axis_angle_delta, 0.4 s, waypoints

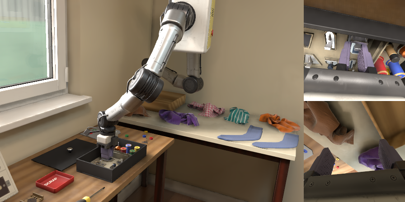R 291 -312 198, 0 0 -100, -62 -78 -1, 94. L 294 355 35, -1 0 -100, -20 -98 0, 19. Base. Camera -171 1535 638, 22 -94 -26, -97 -24 6

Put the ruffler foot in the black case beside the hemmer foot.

right position: 0.0 0.0 0.0
left position: 0.0 -0.1 -0.3; gripper: 3.6
base: 0.0 0.0 0.0
